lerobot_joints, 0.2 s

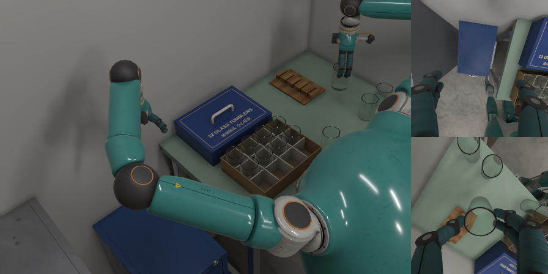R joints 66 121 -42 114 115 -83 -109, 373 -455 986, 0 0 -100, -63 78 0, 48, tips 0 -33 145, 12 32 146, -12 33 146. L joints 132 72 -89 84 -67 98 -49, 540 254 1075, 0 0 -100, 0 -100 0, 126, tips 0 75 145, 12 -74 147, -12 -74 147. Torso joints 412. Base. Camera -235 689 1968, 53 -45 -72, -70 -70 -8
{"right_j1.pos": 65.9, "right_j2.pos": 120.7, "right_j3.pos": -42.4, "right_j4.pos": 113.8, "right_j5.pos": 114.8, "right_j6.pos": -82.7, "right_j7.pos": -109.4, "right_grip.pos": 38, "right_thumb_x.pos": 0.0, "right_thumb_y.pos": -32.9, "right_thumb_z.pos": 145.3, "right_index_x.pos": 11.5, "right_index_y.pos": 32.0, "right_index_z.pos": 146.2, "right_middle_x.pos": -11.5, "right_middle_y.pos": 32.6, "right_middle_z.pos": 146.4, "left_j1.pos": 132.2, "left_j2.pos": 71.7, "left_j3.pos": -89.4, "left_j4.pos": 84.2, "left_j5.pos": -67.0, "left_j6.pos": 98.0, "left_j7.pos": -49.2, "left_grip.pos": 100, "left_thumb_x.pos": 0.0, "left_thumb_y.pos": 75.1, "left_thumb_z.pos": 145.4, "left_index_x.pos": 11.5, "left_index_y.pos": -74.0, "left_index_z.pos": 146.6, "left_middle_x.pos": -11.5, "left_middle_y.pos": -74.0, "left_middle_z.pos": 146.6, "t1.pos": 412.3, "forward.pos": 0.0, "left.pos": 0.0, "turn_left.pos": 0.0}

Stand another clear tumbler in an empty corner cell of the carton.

{"right_j1.pos": 66.9, "right_j2.pos": 117.0, "right_j3.pos": -37.3, "right_j4.pos": 120.9, "right_j5.pos": 114.4, "right_j6.pos": -84.7, "right_j7.pos": -99.0, "right_grip.pos": 27, "right_thumb_x.pos": 0.0, "right_thumb_y.pos": -21.8, "right_thumb_z.pos": 143.2, "right_index_x.pos": 11.5, "right_index_y.pos": 23.5, "right_index_z.pos": 144.5, "right_middle_x.pos": -11.5, "right_middle_y.pos": 23.0, "right_middle_z.pos": 144.6, "left_j1.pos": 132.2, "left_j2.pos": 71.8, "left_j3.pos": -89.4, "left_j4.pos": 84.2, "left_j5.pos": -67.0, "left_j6.pos": 98.0, "left_j7.pos": -49.2, "left_grip.pos": 100, "left_thumb_x.pos": 0.0, "left_thumb_y.pos": 75.1, "left_thumb_z.pos": 145.4, "left_index_x.pos": 11.5, "left_index_y.pos": -74.0, "left_index_z.pos": 146.6, "left_middle_x.pos": -11.5, "left_middle_y.pos": -74.0, "left_middle_z.pos": 146.6, "t1.pos": 412.3, "forward.pos": 0.1, "left.pos": 0.1, "turn_left.pos": 0.0}
